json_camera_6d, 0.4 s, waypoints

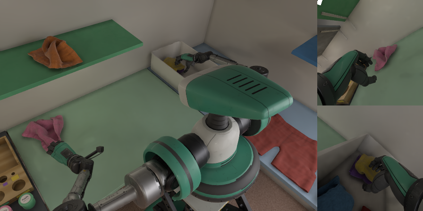R 147 -250 1553, -28 53 80, -68 -70 23, 60, tips 15 10 124, 21 86 125, 4 84 125, -13 84 122, -28 86 109. L -435 207 1059, -53 27 80, 60 79 13, 39, tips 15 -19 124, 21 -74 126, 4 -74 126, -13 -74 122, -28 -77 109. Base. Camera 1015, 9 -68 -72
{"right": {"position": [0.147, -0.250, 1.553], "rotation": [-0.682, 0.478, -0.554, -0.678, -0.698, 0.232], "gripper": 0.060, "thumb": [0.015, 0.010, 0.124], "index": [0.021, 0.086, 0.125], "middle": [0.004, 0.084, 0.125], "ring": [-0.013, 0.084, 0.122], "little": [-0.028, 0.086, 0.109]}, "left": {"position": [-0.435, 0.207, 1.059], "rotation": [0.596, -0.555, 0.580, 0.601, 0.787, 0.135], "gripper": 0.039, "thumb": [0.015, -0.019, 0.124], "index": [0.021, -0.074, 0.126], "middle": [0.004, -0.074, 0.126], "ring": [-0.013, -0.074, 0.122], "little": [-0.028, -0.077, 0.109]}, "base": [0.000, 0.000, 0.000]}

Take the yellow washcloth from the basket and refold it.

{"right": {"position": [0.148, -0.253, 1.547], "rotation": [-0.681, 0.478, -0.555, -0.679, -0.697, 0.232], "gripper": 0.058, "thumb": [0.015, 0.010, 0.124], "index": [0.021, 0.084, 0.125], "middle": [0.004, 0.084, 0.125], "ring": [-0.013, 0.084, 0.122], "little": [-0.028, 0.086, 0.109]}, "left": {"position": [-0.435, 0.207, 1.059], "rotation": [0.596, -0.555, 0.580, 0.602, 0.787, 0.135], "gripper": 0.040, "thumb": [0.015, -0.020, 0.124], "index": [0.021, -0.073, 0.126], "middle": [0.004, -0.074, 0.126], "ring": [-0.013, -0.075, 0.122], "little": [-0.028, -0.077, 0.109]}, "base": [0.000, 0.000, 0.000]}
